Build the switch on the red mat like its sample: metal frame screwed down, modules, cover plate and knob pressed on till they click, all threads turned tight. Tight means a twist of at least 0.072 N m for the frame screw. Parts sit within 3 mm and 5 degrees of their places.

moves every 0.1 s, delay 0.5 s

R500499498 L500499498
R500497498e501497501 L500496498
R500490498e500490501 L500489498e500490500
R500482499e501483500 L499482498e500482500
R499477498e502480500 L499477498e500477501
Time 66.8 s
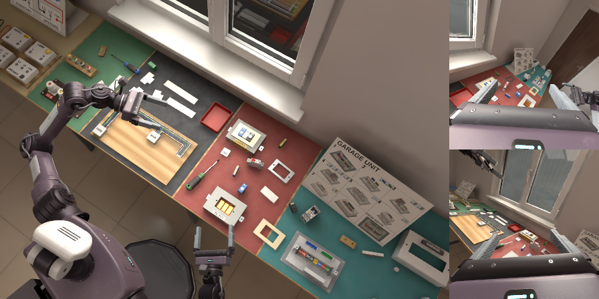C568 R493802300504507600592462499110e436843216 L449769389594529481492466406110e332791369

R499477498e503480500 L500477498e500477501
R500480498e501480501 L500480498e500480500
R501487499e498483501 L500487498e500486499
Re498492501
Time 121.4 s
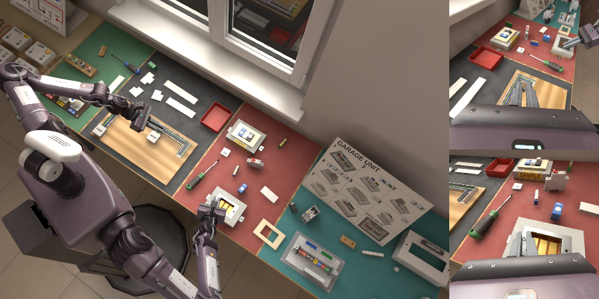C568 R494865340518565574597500476008e491773230 L436837409573565481476499403008e316760422

hold
hold
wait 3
R499495499
R499488499
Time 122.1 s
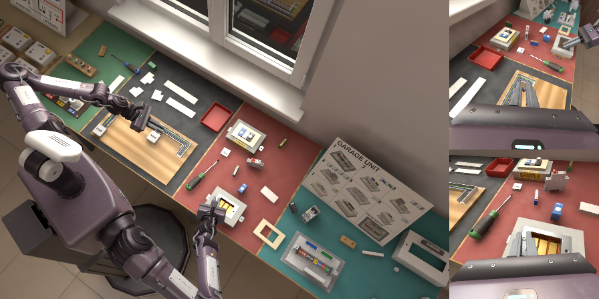C568 R494865340518565573597500476013e491773230 L436837409573565481476499403008e316760422

R499478501499501500500
R501468505499501500503
R504466516498503501510
R508472532496506502500
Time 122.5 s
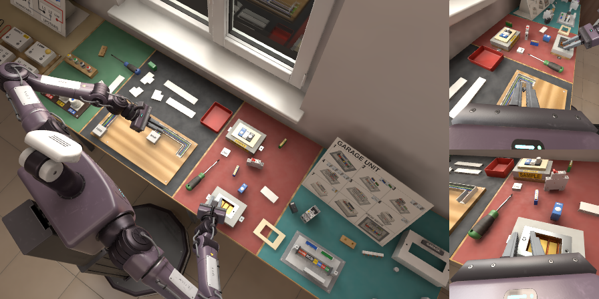C568 R494865340518566573597500476024e491773230 L436837409573565481476499403008e316760422

R512478544495507503520
R514482548495508503500
R512484548494510503510
R508485548492512504500
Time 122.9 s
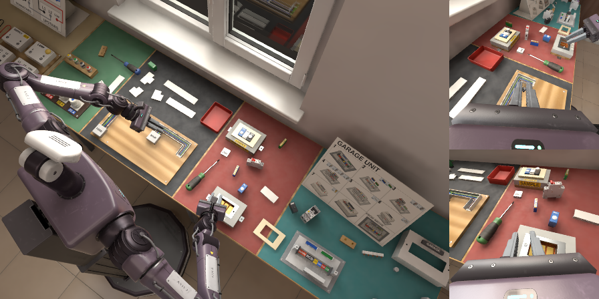C568 R494854342519566572597500475024e490768227 L436837409573565481475499403008e316760422

R496492541490514505508e518517576
R475505525488517507500e507517579
R460515507488518507500e497520570
R455520489490516505500e493515553
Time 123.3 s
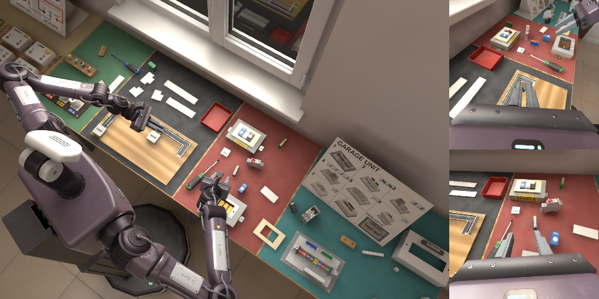C568 R500845362524572565593502463051e497775240 L436837409573565481476499403008e316761422

R457522479492512504500e495503539
R464520477494509503500e498493531
R473516481495507503500e498492526
R483511488496505502500e499495518
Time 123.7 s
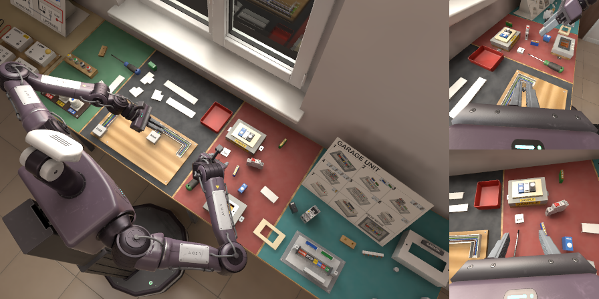C568 R494844377529583547582503443061e504783271 L436837409573565481476499403008e316760422

R490506493498503501500e499496512
R494503495499502501500e500495507
R497501496e501494504
R498500497e501493504
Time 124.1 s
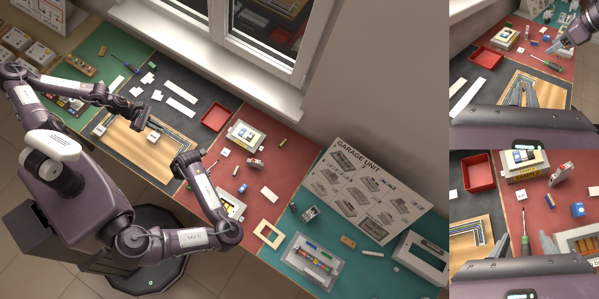C568 R477853370532589532571500430061e502786289 L436837409573565481475499403008e316760422

R498500498e501495503
hold
hold
hold
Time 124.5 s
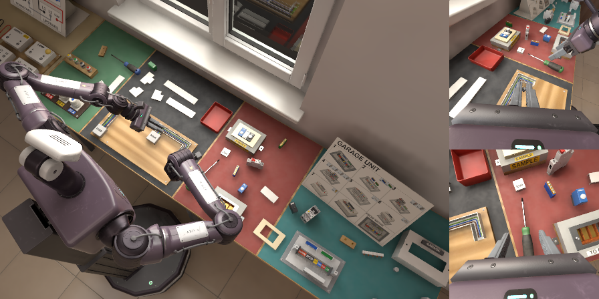C568 R473856368532590528568499427061e502783295 L436837409573565481476499403008e316760422

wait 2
R500499497
hold
R500500498
hold
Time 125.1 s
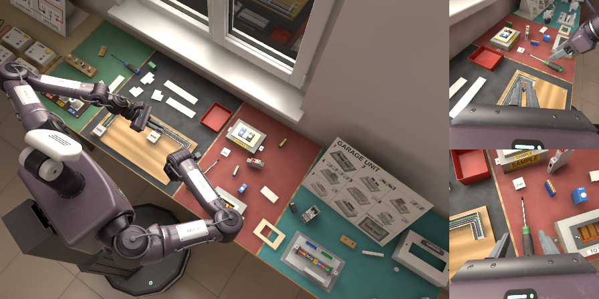C568 R473856368532591528568499427061e502781296 L436837409573565481476499403008e316760422

hold
R503506500500499500496e502495500
R505514502500498500490e503493499
R507522504500498500500e503499495
R508528504500497501489e500505492
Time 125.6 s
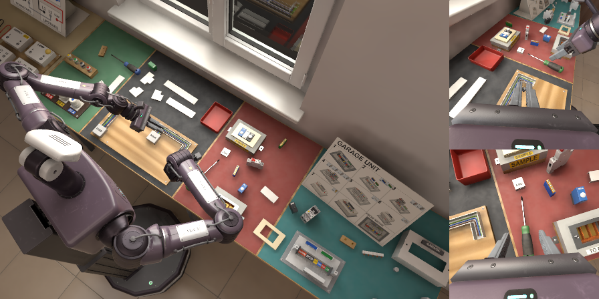C568 R473856367531591528568499427061e502781296 L436837409573565481476499403008e316760422

R506528502e499508493
R503525500501499500500e498508496
R500520499
R500514499
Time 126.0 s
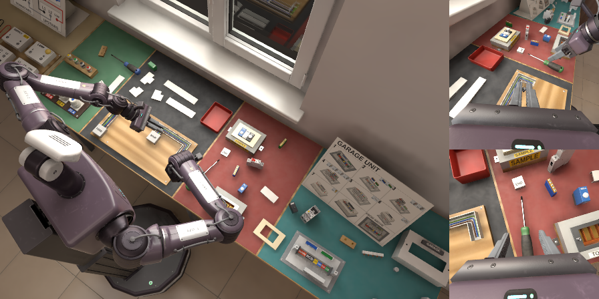C568 R474859368531591529569499428061e503780296 L436837409573565481476499403008e316760422

R499507499
hold
hold
R500499498500500500460
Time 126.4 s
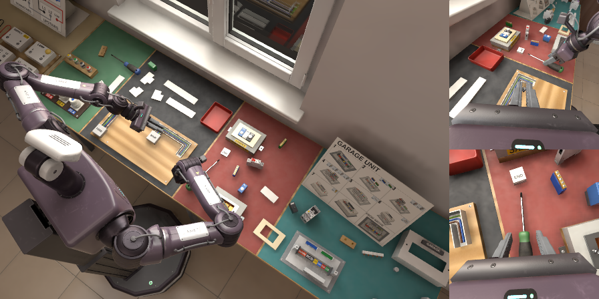C568 R477873369530591529571499430050e502783293 L436837409573565481476499403008e316760422

R500499498500500500460
R500499499500500500460
hold
R500499499500500500460
R500499499500500500469
hold
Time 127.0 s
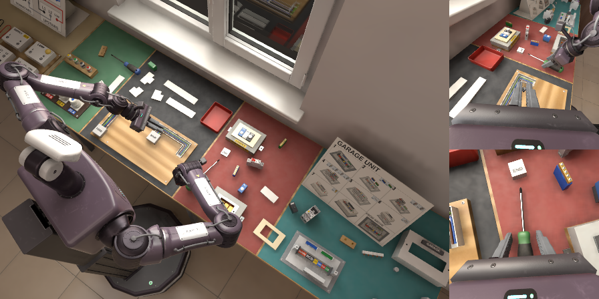C568 R477875369530591530571499430050e502784293 L436837409573565481476499403008e316760422

hold
hold
hold
hold
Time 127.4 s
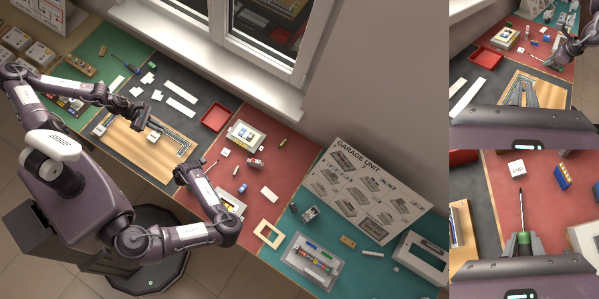C568 R477875369530591529571499430026e502784293 L436837409573565481476499403008e316760422

hold
R499491498
R499482498
R500471499
R501462498501499500500
R508455497502497500500
R515452494503493499500
R525454491504488498500
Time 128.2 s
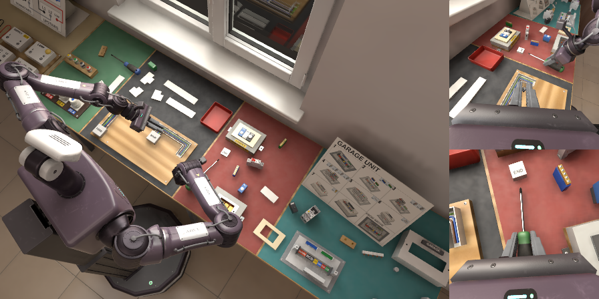C568 R477873369530591530571499430026e502784293 L436837409573565481476499403008e316760422

R532459488506485498500
R534463484508481498500
R532467480509478497500
R521477473511473497500
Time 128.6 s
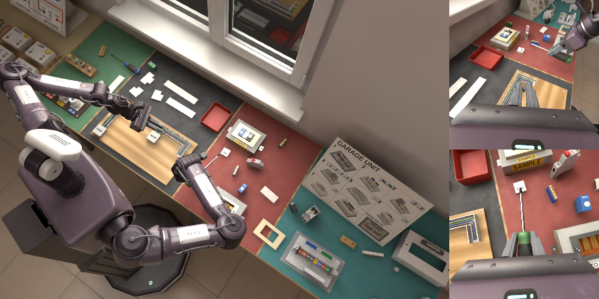C568 R479856369529590533574501433026e505778291 L436837409574565481475499403008e316760422

R508489466513469496500
R498500465513471495500
R490508468510476496500
R488510476507483498500
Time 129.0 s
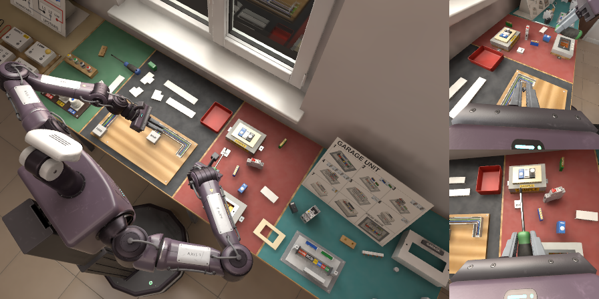C568 R493838363521585547589503454026e508767266 L436837409573565481475499403008e316760422

R491508484505489499500
R495505492502494499500
hold
hold
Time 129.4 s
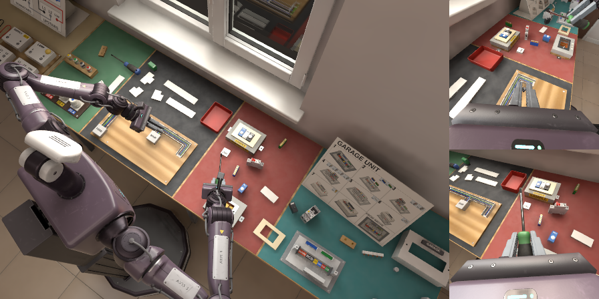C568 R495835349502574567600502495026e495761233 L436837408573565481475499403008e316760422

hold
hold
hold
hold
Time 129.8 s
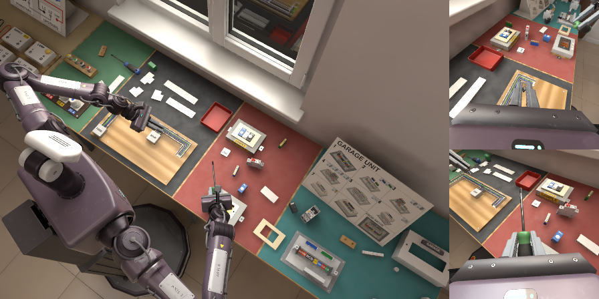C568 R492838343493570571600500510026e489759225 L436837409573565481476499403008e316761422

R498500500
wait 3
B500499500
B501493500
B502484500
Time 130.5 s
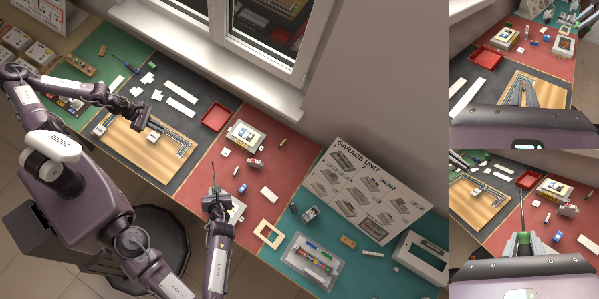C568 R492838344493571570600500510026e489760225 L436837409573565481476499403008e316760422

B503474501
B504465501
B505457500
B506451500
B507446501
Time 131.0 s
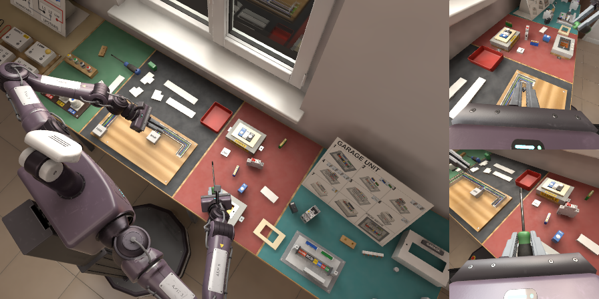C568 R493838343493571570600500510026e491760223 L437837408574565481476499403008e318760419

B508442501
B508439501
B507438501
B507438501
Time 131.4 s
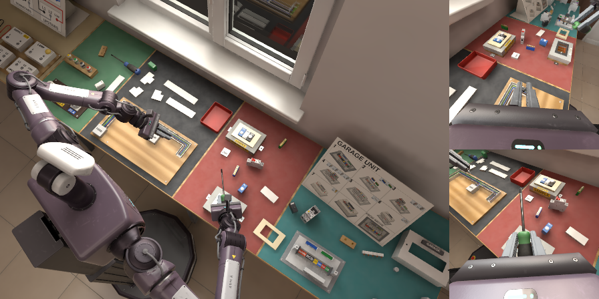C568 R503838333493571570600500510026e501759214 L447837398574565481476499403008e327761411

B507440501
B507444501
B507449501
B506455501
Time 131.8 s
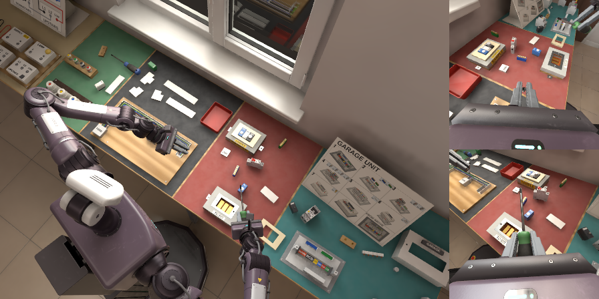C568 R522838316493571570599500510026e520760198 L466837381574565481476499403008e346760393

B505462501
B503470500
B502479500
B501488500
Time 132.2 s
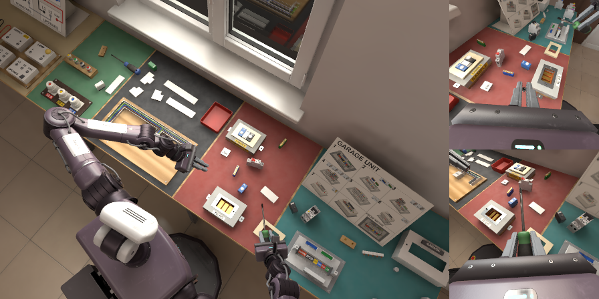C568 R545838296492570571599500511026e545760176 L488837361573565482476499403008e370760371

hold
hold
hold
hold
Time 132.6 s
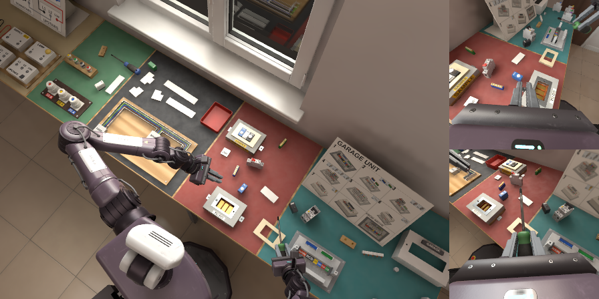C568 R556838287492570571599501511026e554760168 L499837351573565482476499403008e378760363

hold
L504503491500501500500
L507508483501503500500
L511513475501505500500
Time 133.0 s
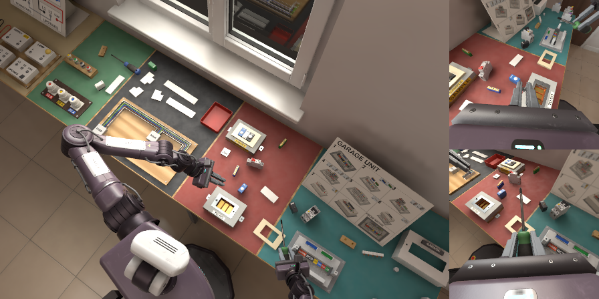C568 R557838285492571570599500511026e556760166 L501837349574565482476499403008e381760361

L514518468501507500500
L518523462501508500500
L519527460501508500500
L515530469500507500500
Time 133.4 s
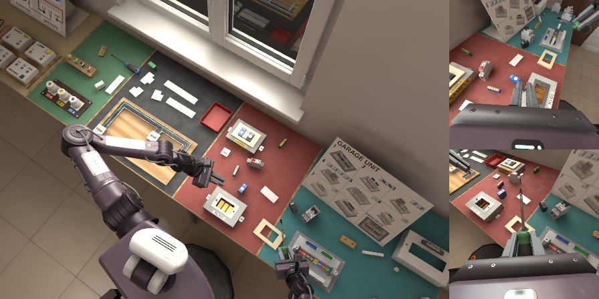C568 R558838285492571570599500511026e556760166 L502839347573565481475499403008e382765361

L509531480500505500500
L503525490
L500517497
L498509500
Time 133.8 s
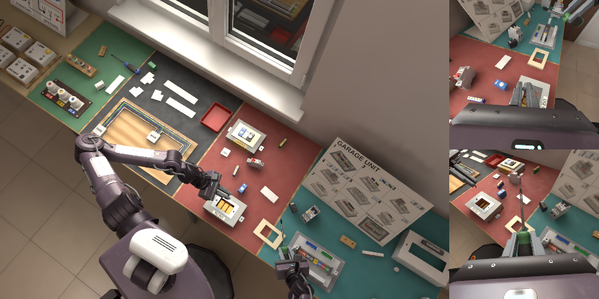C568 R557838285492571570599500511026e556760166 L509848333571565474465500406008e389786359

hold
L499499500
hold
hold
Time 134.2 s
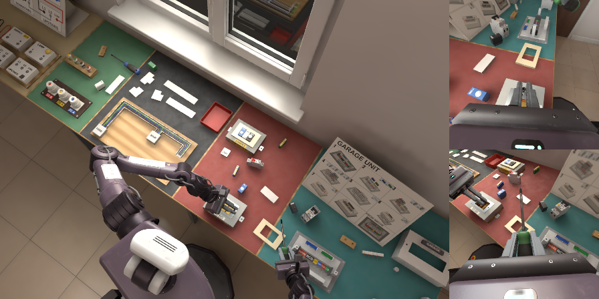C568 R558838285492571570599500511026e556760166 L513859325569565470459501409008e393794357

hold
hold
hold
hold
hold
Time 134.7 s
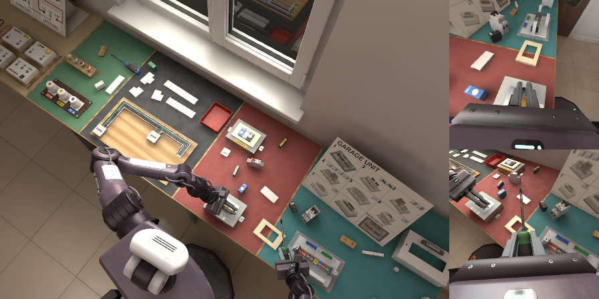C568 R558838285492571570599500511026e556760166 L513861325569566470459501409008e393795356

hold
L499500500
L498501501
L498503502
L498504501
L499504500
L499504500
L499504500
L499504500
L499503499
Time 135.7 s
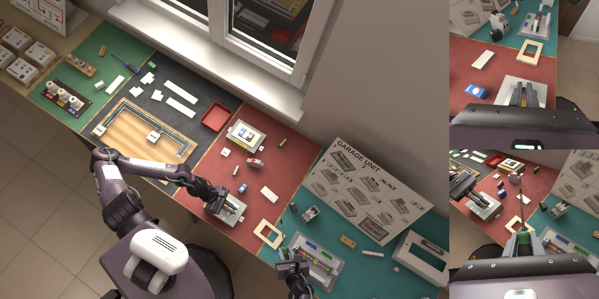C568 R558838285492571570599500511026e556760166 L513863326569566470460501409008e393795356

L499503499
L499503500
hold
hold
